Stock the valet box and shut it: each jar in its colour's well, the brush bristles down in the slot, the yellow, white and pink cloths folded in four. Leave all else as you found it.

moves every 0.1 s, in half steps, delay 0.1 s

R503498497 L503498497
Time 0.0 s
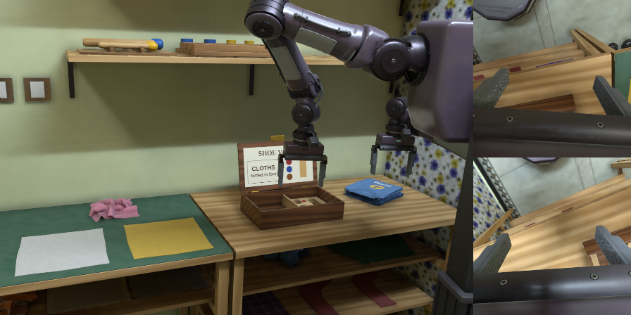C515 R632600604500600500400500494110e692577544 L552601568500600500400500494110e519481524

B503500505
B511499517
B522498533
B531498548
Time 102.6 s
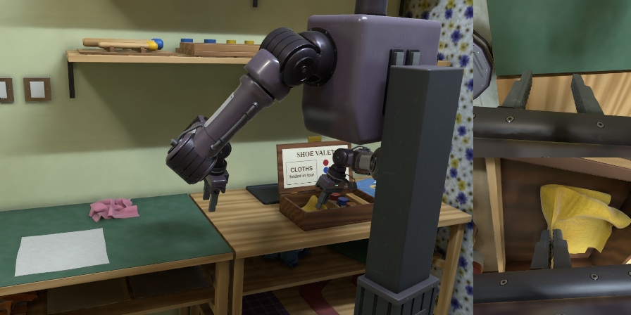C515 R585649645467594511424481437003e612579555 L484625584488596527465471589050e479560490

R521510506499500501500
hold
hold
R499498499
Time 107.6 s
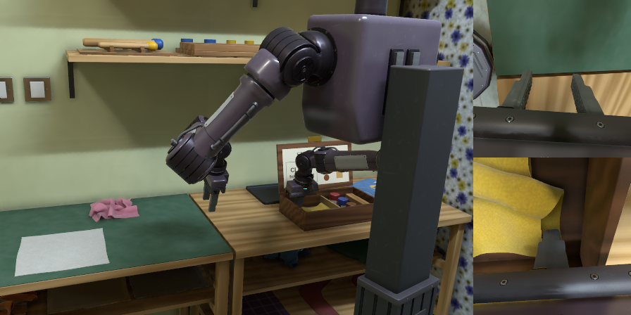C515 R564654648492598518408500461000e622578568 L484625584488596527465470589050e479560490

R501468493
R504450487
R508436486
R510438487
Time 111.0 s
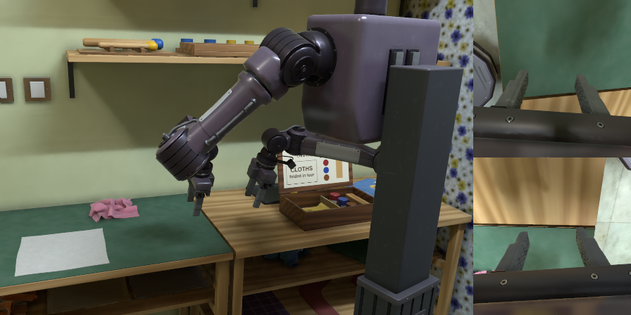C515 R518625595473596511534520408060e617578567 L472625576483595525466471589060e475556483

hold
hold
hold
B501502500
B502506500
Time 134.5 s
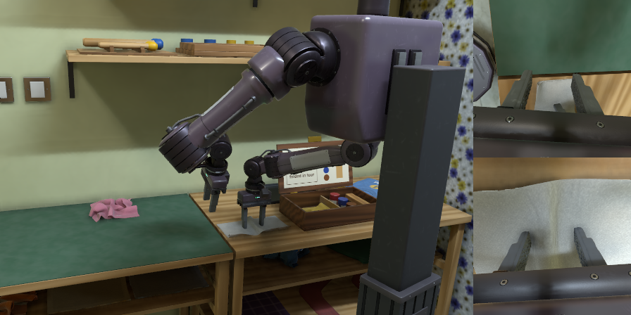C515 R521657617500600500409500458048e596573574 L484625583487595527465470589050e476554491

R506504497500500500490
R507504496500500500490
R507504496500500500490
R507504496500500500490
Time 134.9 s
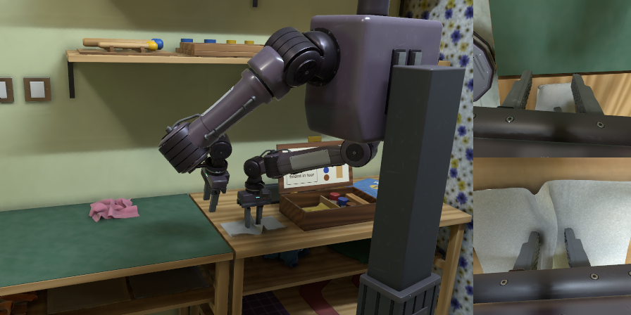C515 R521657617500600500409500458029e596573574 L484625583487596527465470589050e476554491

R508504494500500500490
R507504496500500500490
R507504496500500500491
R504504496500500500495
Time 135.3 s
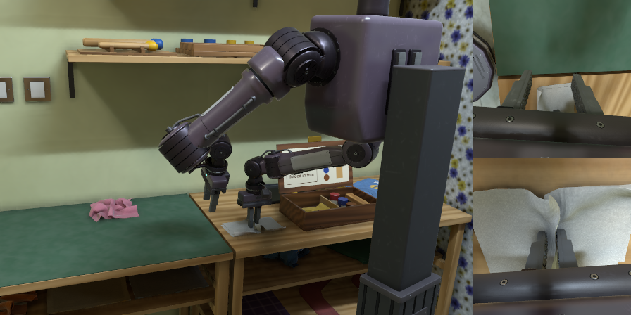C515 R522657617500600500409500458009e596573573 L484625583487595527465470589050e476554491

R506504497499500499495
R506504497499500499495
hold
hold
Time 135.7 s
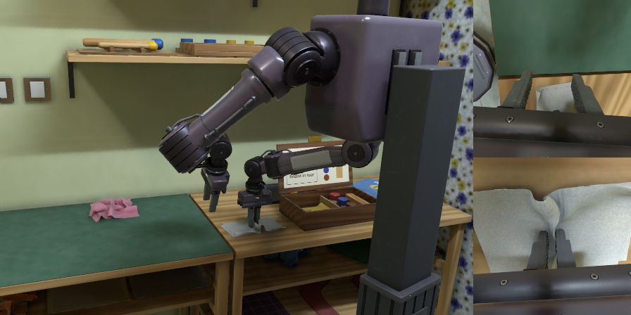C515 R522657617500600500409500458009e596573573 L484625583487596527465470589050e476554491

hold
hold
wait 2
R506480497503500506500
R504452498507500513500
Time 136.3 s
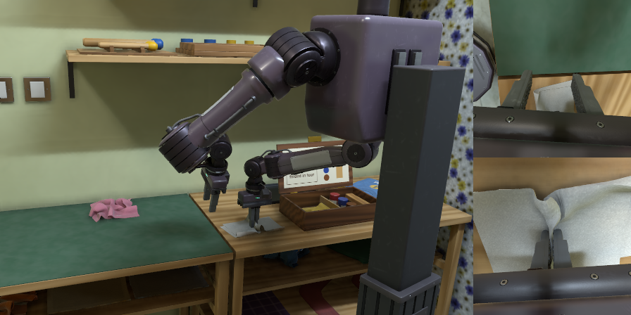C515 R522657617500600500409500458003e596573573 L484625583487596527465470589050e476554491

R504426501510500518500
R510414504513498521500
R526416511515492519500
R543424521515484517500
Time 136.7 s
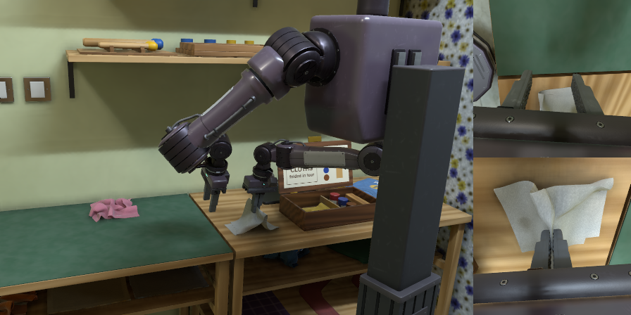C515 R523641617486599509410491457003e607577567 L484625583487595527465470589050e475554491

R560442532514476511500
R569460538514472505500 L501498501
R562474534511476502500
R547484526510484501500
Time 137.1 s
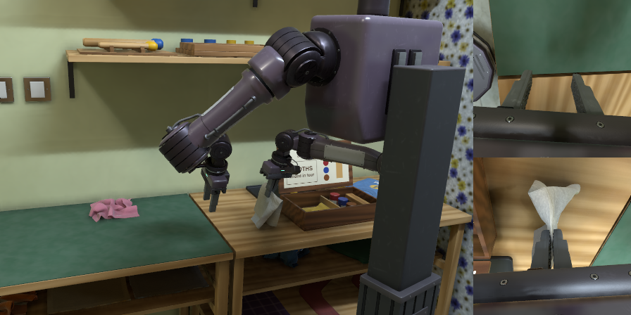C515 R536629624477596516420490441003e620579561 L484625583487596526465470589050e475554491

R527492512506492500500
hold
hold
hold
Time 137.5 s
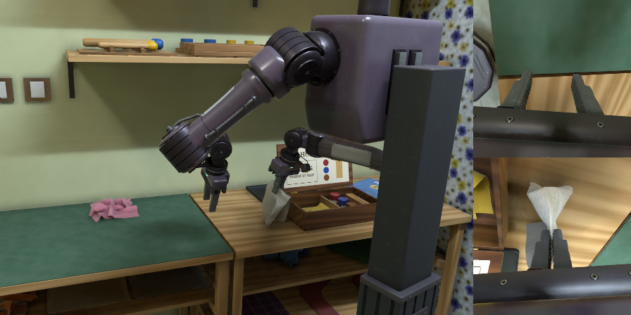C515 R540628627476595518424492436003e623579559 L484625583487596527465470589050e475554491

hold
hold
hold
hold
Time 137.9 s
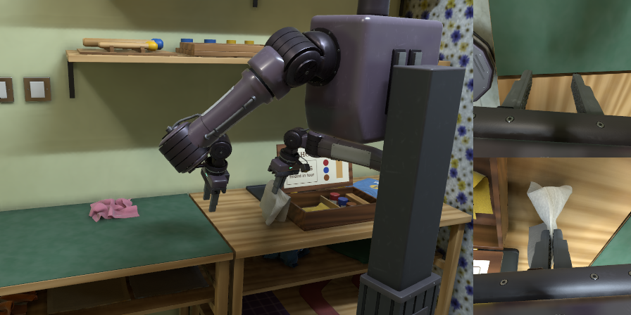C515 R540628627476595518423492436003e623579559 L484625583487595527465470589050e475554491

hold
hold
hold
hold
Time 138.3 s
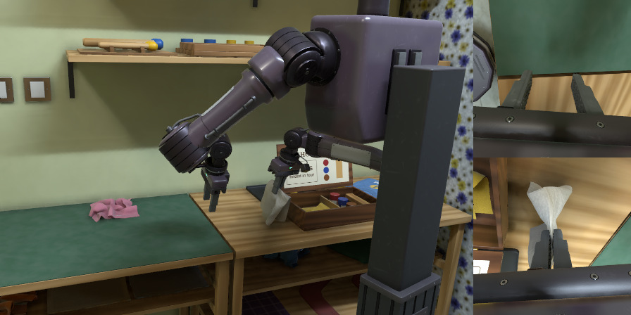C515 R540628627476595518423492436003e623579559 L484625583487596527465470589050e475554491

hold
hold
hold
hold
hold
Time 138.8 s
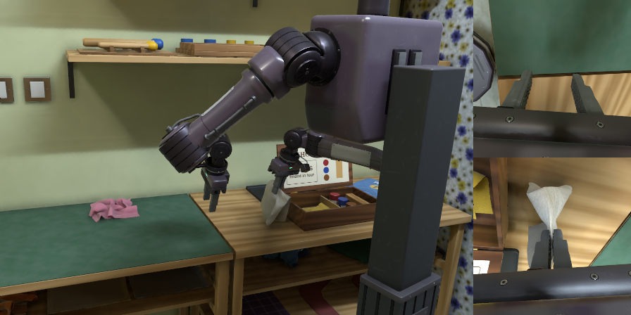C515 R540628627476595518423492436003e623579559 L484625583487596526465470589050e475554491

hold
hold
R526506511499498504500
R554514521497498506500
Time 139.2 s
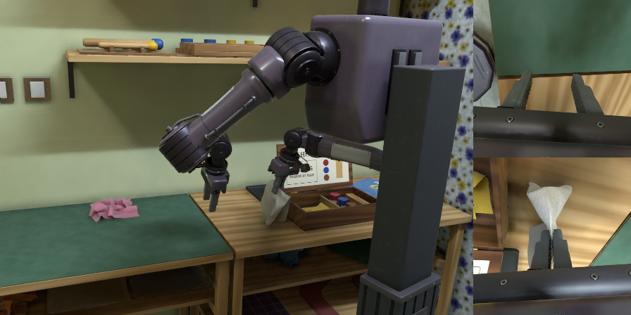C515 R541628627475595518424492436003e623579559 L484625583487596526465470589050e475554491

R573520528496500504500
R579522530497500506500
R577526532497500506500
R574530529496500504500e477498492
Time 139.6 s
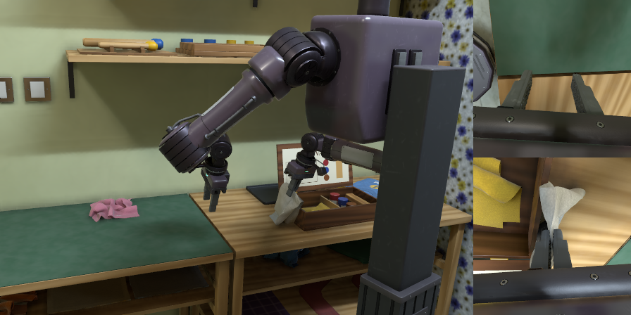C515 R556633633471595515424487436003e620578550 L484625583487595527465470589050e475554491

R569530526497500503500
R566530526497500503500
R563530526
R563532526497500503500
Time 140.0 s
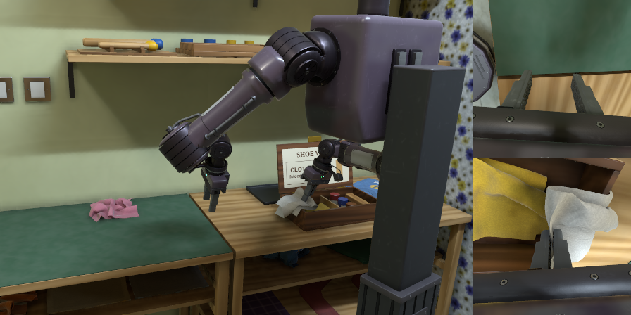C515 R571640639468594512425483436003e615578549 L484625583487596526465470589050e475554491

R564532528
R562530525497502503513
R556526522
R544522517499500501500
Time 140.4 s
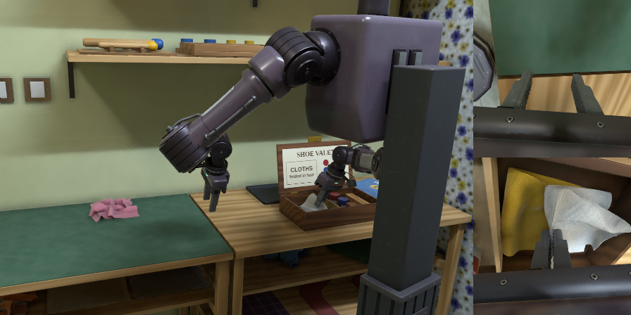C515 R584647645466594511425480437003e614578554 L484625583487596527465470589050e475554491

R527512509
hold
hold
hold
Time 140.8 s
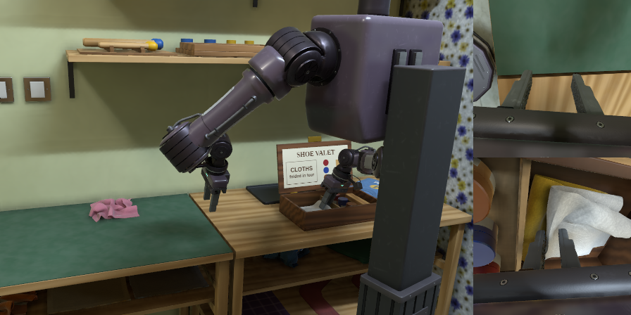C515 R589649647466594510425480437016e615579558 L484625584487596526465470589050e475554491

hold
hold
hold
Re511500505
Re521502509
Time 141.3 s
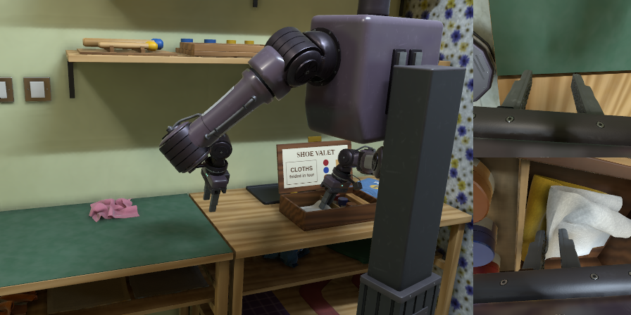C515 R588649647466594510425480437016e615579558 L484625583487596526465470589050e475554491

R504496498e523502511
R511472502e500500511
R517450500
R515450470
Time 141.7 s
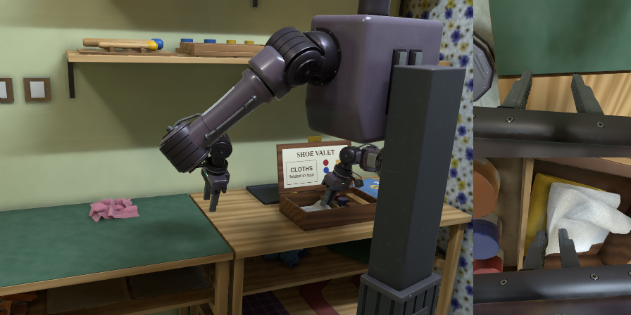C515 R590645648466594511425480437016e618579559 L484625584487596526465470589050e475554491

R510470440e482496455
R507512443e528500458
R503548465
R504554484
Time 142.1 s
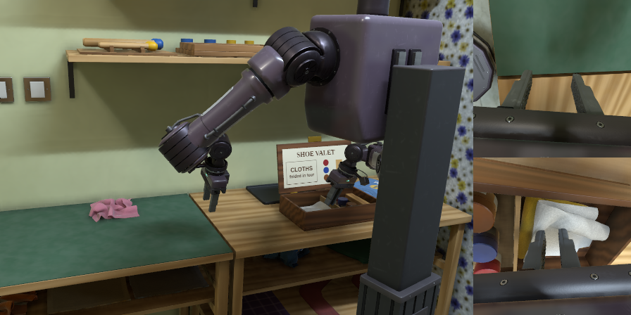C515 R592643638467594511425480437016e616578552 L484625583487595527465470589050e475554491

R503540497
R501520501
hold
hold
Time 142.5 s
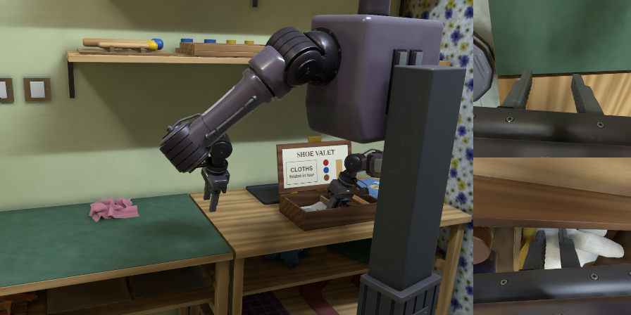C515 R592651637466594510425480437016e623578550 L484625584487596526465471589050e475554491

hold
hold
R501500499
R500500497
hold
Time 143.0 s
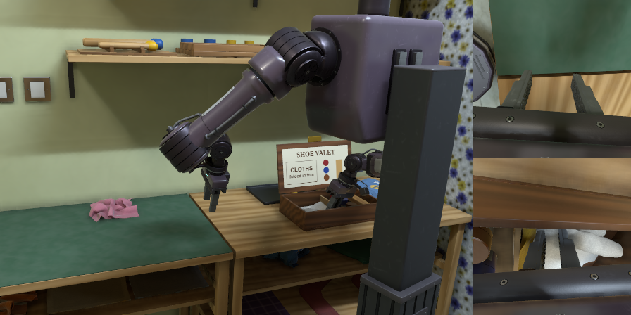C515 R592651637466594510425480437016e623578550 L484625583487595526465470589050e476554491

hold
hold
hold
R500472500500500500492
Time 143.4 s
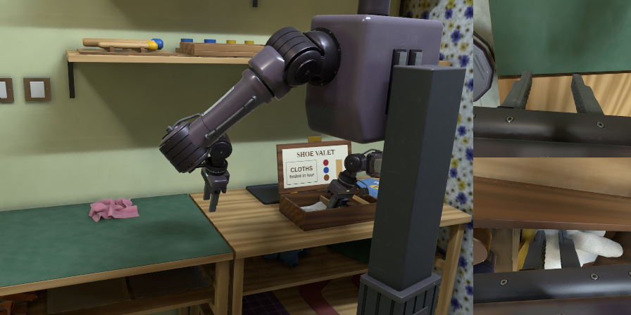C515 R592651637466594510425480437016e623578550 L484625583487596526465470589050e475554491

R494446500500502500492
R473450508501508496484
R448468514502514489500
R427482519501520484500
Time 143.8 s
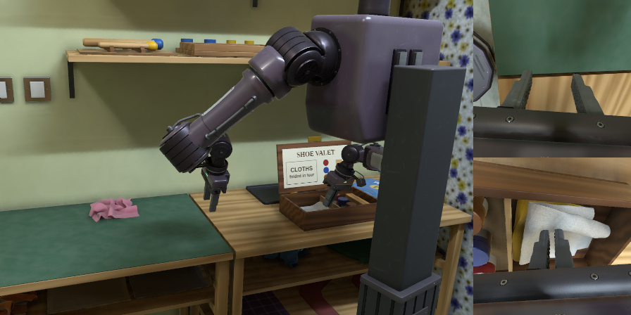C515 R587642638469594512422482440006e618578549 L484625583487596526465470589050e475554491

R414492521501524482500
R414498518502526480500
R421502516502524480500
R440512512501518487500
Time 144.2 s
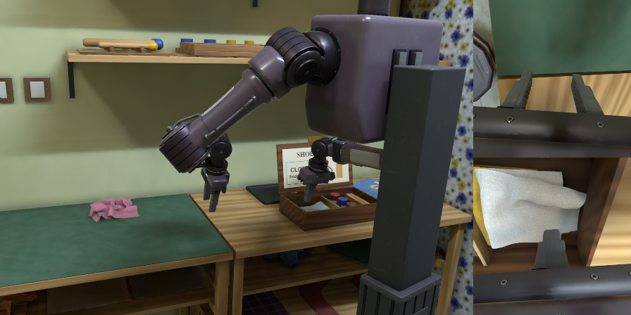C515 R569641643486598517411495455000e627579557 L484625583487596526465470589050e475554491

R459526505501510493500
R477542498
R490548496
R496538496
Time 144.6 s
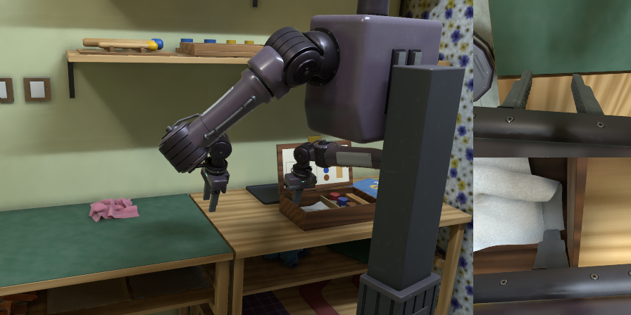C515 R561647644493598518408500461000e626578568 L484625584487596526465470589050e475554491

R498526496
R501520499
R501516499
R500508500
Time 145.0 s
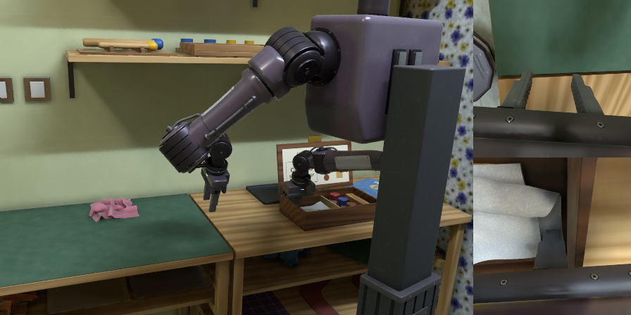C515 R561654643492598518408500461000e626578570 L484625583487596526465470589050e475554491

hold
hold
hold
R507502507
R512502514
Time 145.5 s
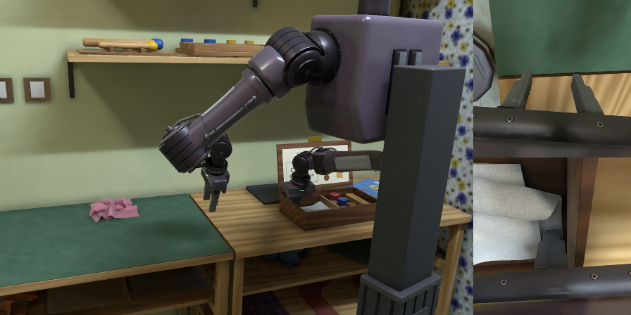C515 R560655644492598518408500461000e626578570 L484625583487595527465470589050e476554491

R516502518
R516502518
R509494511
R504486504
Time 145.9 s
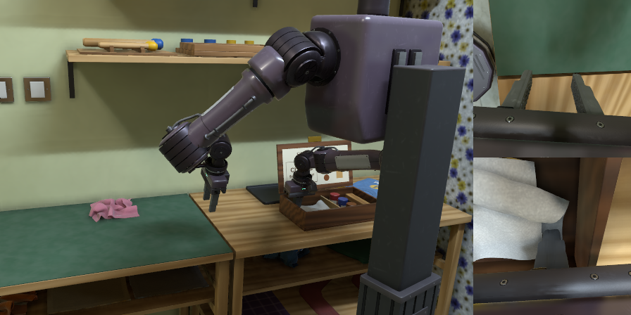C515 R562655647492598518408500461000e625578571 L484625583487595527465470589050e475554491

R501476499
R504466493
R508448488
R512436487
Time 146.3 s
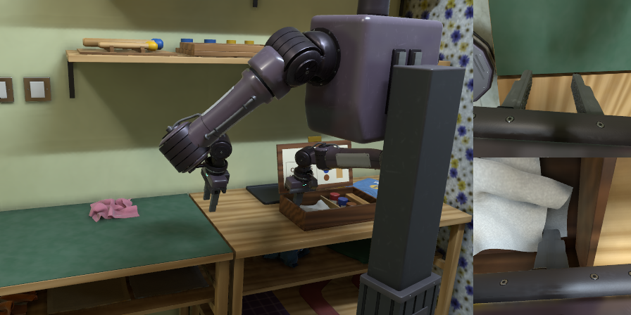C515 R563650648492598518408500461000e626578570 L484625584487596526465470589050e475554491

R511438488
R510450490
R507470496
hold
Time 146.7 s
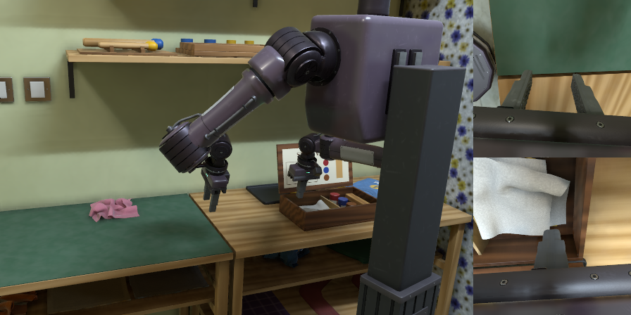C515 R565637645492598518408500461000e627579565 L484625583487596526465470589050e475554491

hold
hold
R500470486 L504500498500498500460
R496442472 L507500498501496499460
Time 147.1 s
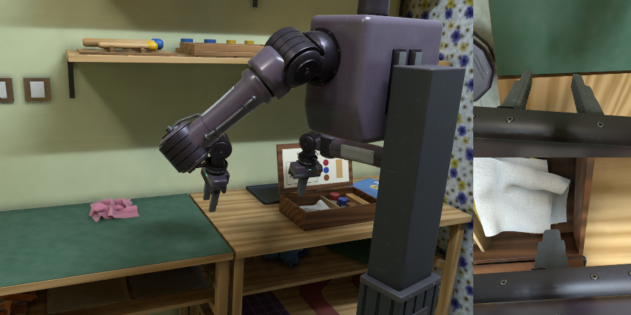C515 R565636645492598518408500461000e626579565 L484625584487596526465470589050e475554491

R486446465504488498500 L510500498501494499460
R476462461506472497500 L510500498503494497500
R475480468508454494500 L513500501504494498500
R477496475511440494500 L514502502504492498460
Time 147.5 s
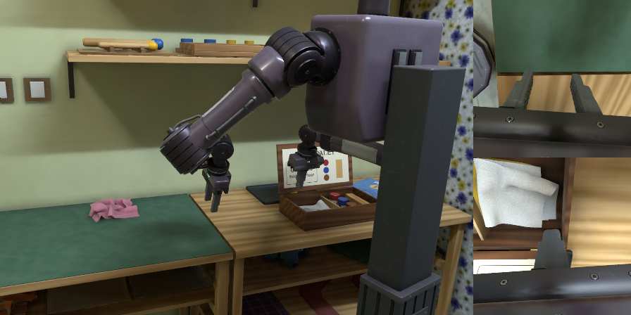C515 R562625638491598520412502452000e628579561 L486625583487595527461470587041e476555491

R474504475513436493500 L516502501503492497500
R467502471513436493500 L516502501503490497500
R464500469511436494500 L518502501503490497500
R465502467511436494500 L517502500506490497500
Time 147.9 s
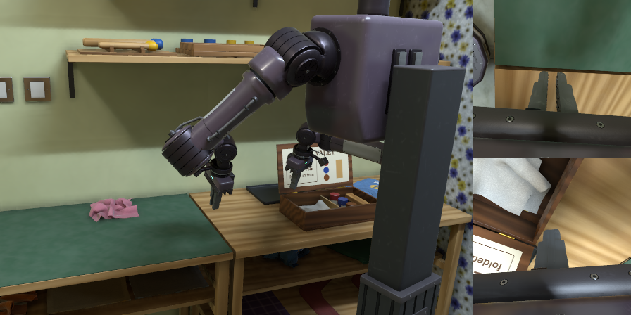C515 R555625633486596524444512418000e632578564 L488626584487595528454469583004e477556490

R465504467513436493500e512494536 L514502500506490497500
R466504466513436493500e511492541 L514502500503492497500
R465502467511434494500e505492538 L514500502503492497500
R465504467511434494500e500494538 L513500501503492497500
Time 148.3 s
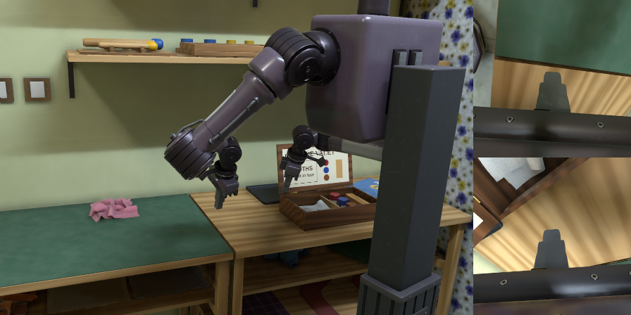C515 R547626625480595524490523403000e635577571 L492627584487594530448468579000e479557489

R466502466511436494500 L511502500
R466502466511438494500 L508500500503496500500
R471502470510448495500 L507500498503496500500
R480502478507460496500 L506500497501496499500
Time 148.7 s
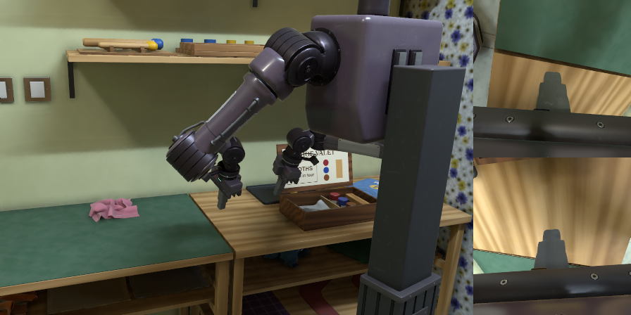C515 R539627618474594521538530413000e635575579 L494627585487594531444467576000e480558488

R490500488504478498500 L504500498
hold
hold
hold
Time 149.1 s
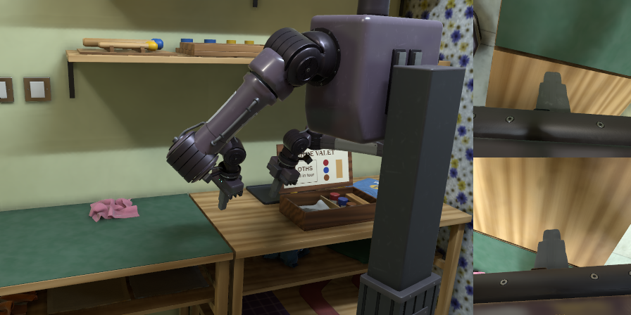C515 R536627615471594520555533423000e635574583 L494627585487594532442467575000e480559488

hold
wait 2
L500498497
hold
L501498499
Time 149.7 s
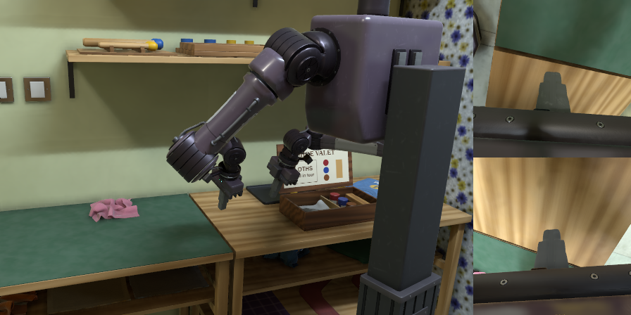C515 R536627615471594519554533423000e635574582 L494627584487594532443467575000e480559488

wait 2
B502505498
B505514496
B509525493
B512534490
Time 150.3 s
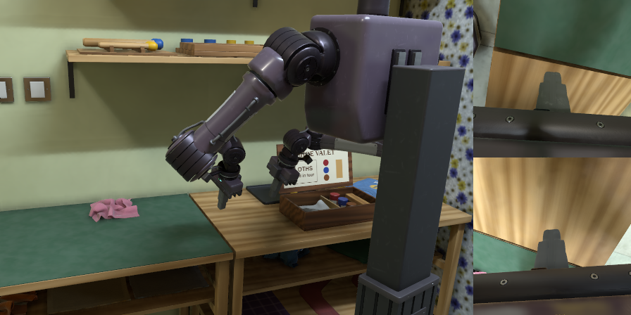C515 R536627615471594519554533422000e633574581 L493627585487594532443467575000e477559488

B515542488
B517549486
B519554485
B521558483
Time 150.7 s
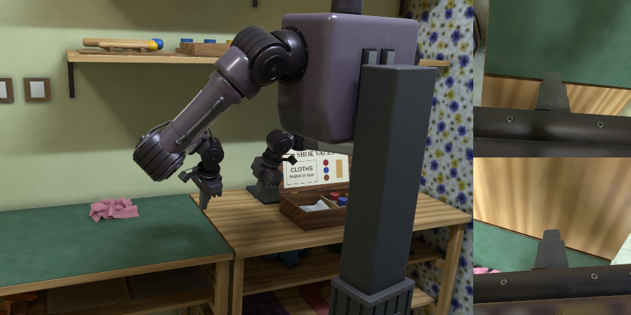C515 R520627612472594521551533420000e617574574 L476627582488594532446467577000e458559486

B522559483
B522559483
B521558483
B520554484
